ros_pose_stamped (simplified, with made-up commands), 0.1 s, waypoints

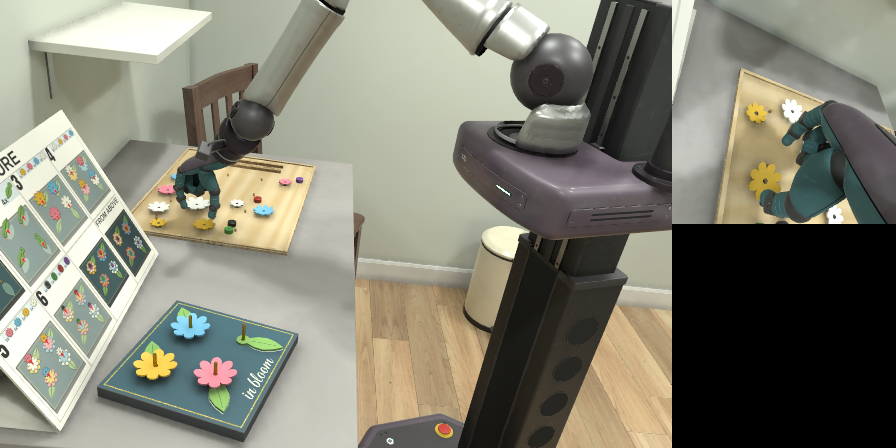R 537 -336 871, -1 1 -100, 70 -72 -2, 35, tips 15 13 124, 15 81 125, 7 43 74, -10 41 66, -21 39 59. Base. Camera 660 720 1429, -33 -82 -48, -94 31 11
pose: {position: {x: 0.5372, y: -0.3362, z: 0.8715}, orientation: {x: -0.926, y: -0.377, z: 0.005, w: 0.008}}
gripper: {position: 0.0348}
thumb: {thumb_x: 0.0149, thumb_y: 0.0125, thumb_z: 0.1242}
index: {index_x: 0.0151, index_y: 0.0814, index_z: 0.1251}
middle: {middle_x: 0.0065, middle_y: 0.0432, middle_z: 0.0739}
ring: {ring_x: -0.0099, ring_y: 0.0406, ring_z: 0.0657}
little: {little_x: -0.0215, little_y: 0.0387, little_z: 0.0593}
base: {forward: 0.0000, left: 0.0000, turn_left: 0.000}

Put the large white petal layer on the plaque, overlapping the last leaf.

pose: {position: {x: 0.5318, y: -0.4228, z: 0.8695}, orientation: {x: -0.931, y: -0.365, z: 0.008, w: 0.003}}
gripper: {position: 0.0350}
thumb: {thumb_x: 0.0147, thumb_y: 0.0127, thumb_z: 0.1242}
index: {index_x: 0.0151, index_y: 0.0806, index_z: 0.1251}
middle: {middle_x: 0.0066, middle_y: 0.0432, middle_z: 0.0740}
ring: {ring_x: -0.0099, ring_y: 0.0406, ring_z: 0.0659}
little: {little_x: -0.0209, little_y: 0.0391, little_z: 0.0582}
base: {forward: -0.0001, left: -0.0001, turn_left: 0.000}
